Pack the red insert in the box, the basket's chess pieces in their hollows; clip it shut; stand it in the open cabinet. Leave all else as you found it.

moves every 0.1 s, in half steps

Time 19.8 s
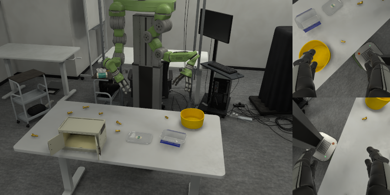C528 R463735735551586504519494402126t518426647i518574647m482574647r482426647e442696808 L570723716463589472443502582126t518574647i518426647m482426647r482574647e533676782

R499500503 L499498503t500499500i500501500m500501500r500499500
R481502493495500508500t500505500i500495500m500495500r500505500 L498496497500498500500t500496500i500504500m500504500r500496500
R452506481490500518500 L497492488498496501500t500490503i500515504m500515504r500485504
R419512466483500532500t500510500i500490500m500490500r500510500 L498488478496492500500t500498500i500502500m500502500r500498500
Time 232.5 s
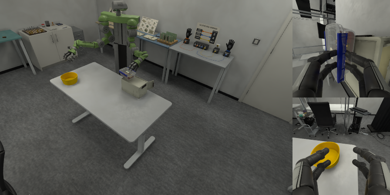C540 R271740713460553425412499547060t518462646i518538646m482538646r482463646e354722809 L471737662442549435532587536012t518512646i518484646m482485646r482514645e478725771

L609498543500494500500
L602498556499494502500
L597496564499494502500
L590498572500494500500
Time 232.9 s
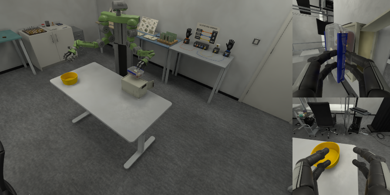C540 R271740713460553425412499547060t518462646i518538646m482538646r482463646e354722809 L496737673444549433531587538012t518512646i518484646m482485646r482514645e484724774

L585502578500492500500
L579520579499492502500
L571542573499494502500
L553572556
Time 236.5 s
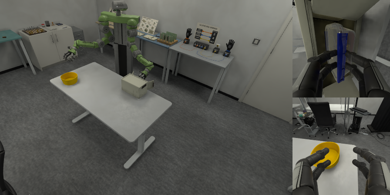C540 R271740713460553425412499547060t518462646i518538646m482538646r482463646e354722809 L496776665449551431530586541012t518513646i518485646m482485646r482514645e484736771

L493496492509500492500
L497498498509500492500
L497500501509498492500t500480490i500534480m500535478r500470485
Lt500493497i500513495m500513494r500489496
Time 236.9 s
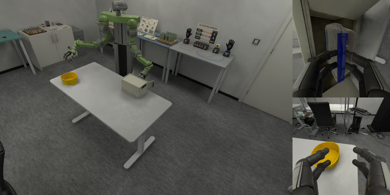C540 R271740713460553425412499547060t518462646i518538646m482538646r482463646e354722809 L496776663453559435535581548012t518513646i518485646m482485646r482514646e484734769

L499496502503500499500t500501500i500499500m500499500r500501500
Lt500501500m500499500
Lt500501500i500498500m500499500r500502500
Lt500502500i500498500m500499500r500502500
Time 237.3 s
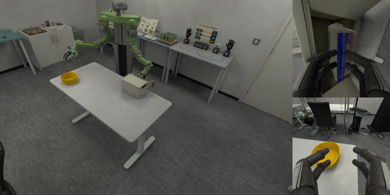C540 R271740713460553425412499547060t518462646i518538646m482538646r482463646e354722809 L495776663453560436535580549017t518515646i518482647m482482647r482516646e484734769

Lt500503500i500497500m500498500r500503500
Li500498499m500498499
Lr500501500
Li500501500
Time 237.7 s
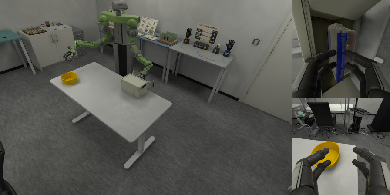C540 R271740713460553425412499547060t518462646i518538646m482538646r482463646e354722809 L495776663453560435535580549022t518518646i518480646m482480646r482518646e484734769

Li500501500
Lt500501500
Li500500501r500501500
Li500500501
Li500499500
L501500503497500501500
L501500503493500505500t500501500
L502500505486500508500r500501500
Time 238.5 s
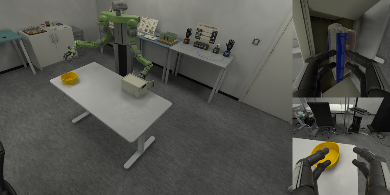C540 R271740713460553425412499547060t518462646i518538646m482538646r482463646e354722809 L496776663453559435535581548024t518519646i518480646m482479646r482519646e484734769

L502500505480500514500
L503500506474500517500
L504500505473500519500
L502500504473500519500
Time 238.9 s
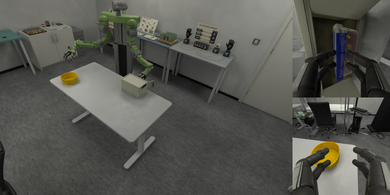C540 R271740713460553425412499547060t518462646i518538646m482538646r482463646e354722809 L496776664447542426525591534025t518520646i518479646m482479646r482520646e485738772

L501500503472500521500
L499500502473500519500
L496500495478500515500
L493498492484500512500
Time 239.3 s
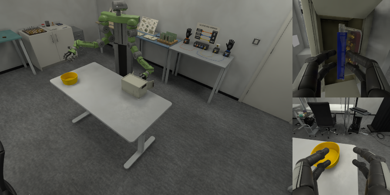C540 R271740713460553425412499547060t518462646i518538646m482538646r482463646e354722809 L496776663443521421513598517025t518520646i518479646m482479646r482520646e486741772

L489498487489500507500
L486500485494500503500
L487502486496500502500
L488504489r500500501
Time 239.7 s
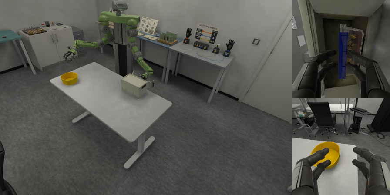C540 R271740713460553425412499547060t518462646i518538646m482538646r482463646e354722809 L493776660442514420509599511025t518521646i518479646m482479646r482521646e487742769

L493506492
L494512494r500499501
L496512495
L494512494
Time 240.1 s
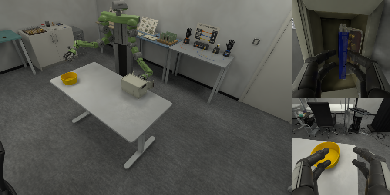C540 R271740713460553425412499547060t518462646i518538646m482538646r482463646e354722809 L492779658442514420508599511026t518521647i518479646m482479646r482521647e487742767

L494506494
L492504493501500498500t500501500i500499500m500499500r500500499
L492502493504500498500
L492502493505500496500t500503500i500497500m500497500r500502499
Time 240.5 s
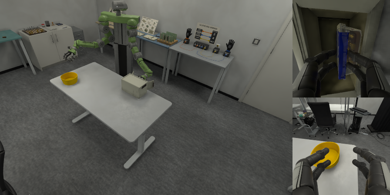C540 R271740713460553425412499547060t518462646i518538646m482538646r482463646e354722809 L491780657442515420509599512027t518521647i518479646m482479646r482521647e487742766

L496500495507500495500r500503500
L497502498507500495500r500504500
hold
hold
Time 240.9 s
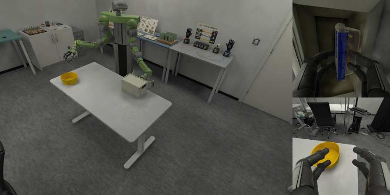C540 R271740713460553425412499547060t518462646i518538646m482538646r482463646e354722809 L490781656442520421512598516032t518524647i518477646m482476646r482524646e487741766

hold
Lr500499500
L502498504
L507498511
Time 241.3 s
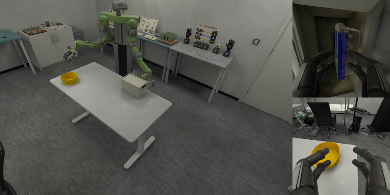C540 R271740713460553425412499547060t518462646i518538646m482538646r482463646e354722809 L490781656442520421512598516032t518524647i518476646m482476646r482524646e487741766

L513496521
L522494533501498498500
L532492546
L539488557500500500500
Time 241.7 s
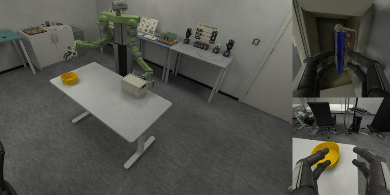C540 R271740713460553425412499547060t518462646i518538646m482538646r482463646e354722809 L494780661443521421513598517032t518524647i518476646m482476646r482524646e486742770

L546482565500502500500i500499500r500501500
L550476570503506499500
L554468572505512496500t500502500i500498500m500498500r500502500
L555458573510520490500
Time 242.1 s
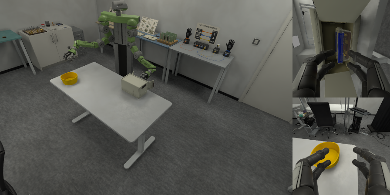C540 R271740713460553425412499547060t518462646i518538646m482538646r482463646e354722809 L505776676441523423515597518033t518524647i518475646m482476646r482525646e488741776

L557452574515526486500t500503500i500497500m500497500r500503500
L559448575516530484500
L555448573516532484500t500502500i500498500m500498500
L548454562514528487500
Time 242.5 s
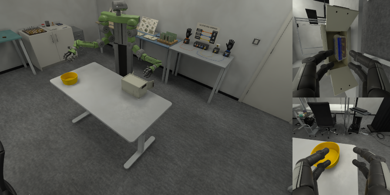C540 R271740713460553425412499547060t518462646i518538646m482538646r482463646e354722809 L516767691431538438529593524039t518527647i518473646m482473646r482527646e497734775

L535464548510522490500
L519480527506512494500
L507492511504506498500
hold
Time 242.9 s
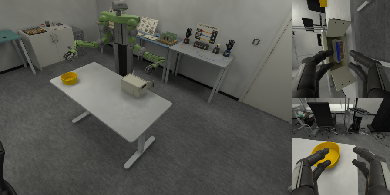C540 R271740713460553425412499547060t518462646i518538646m482538646r482463646e354722809 L521762698428544446535590526040t518528647i518472646m482472646r482528646e502728774

hold
hold
hold
hold
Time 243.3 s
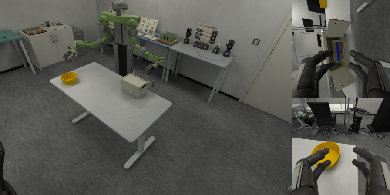C540 R271740713460553425412499547060t518462646i518538646m482538646r482463646e354722809 L521762698428544447536590526040t518528647i518472646m482472646r482528646e502728774

hold
hold
hold
hold
